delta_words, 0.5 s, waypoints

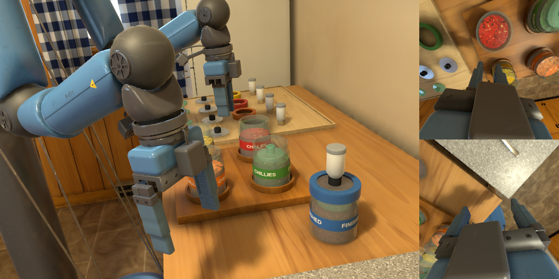R -59 285 393, 12 99 -8, -57 0 -82, 94. L 12 268 807, 4 100 -2, -34 0 -94, 28. Base. Camera 410, -4 39 92, 99 10 0

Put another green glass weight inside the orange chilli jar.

R right 0 tipaway 0 L left 64 down 28 away 125 ccw 14 tipleft 1 open 5 B500500500
